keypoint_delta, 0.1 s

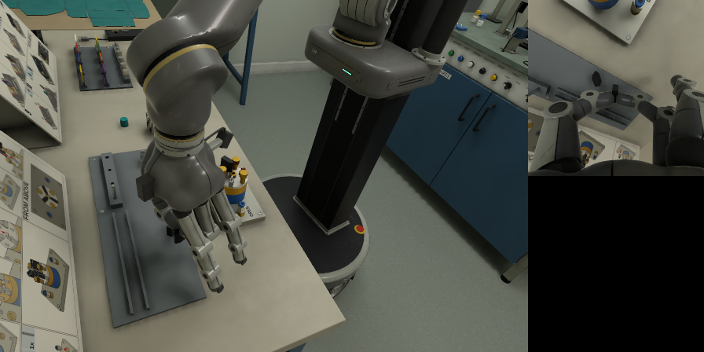R -63 449 348, 1 100 1, 79 0 -62, 2, tips 0 -15 159, 30 98 175, 0 10 161, -30 105 172. Base. Camera 1357, 11 66 74, 99 -16 0

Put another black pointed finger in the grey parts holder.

R495517490501500495495500502t500506496i500496502m500490495r500496502 B500500500
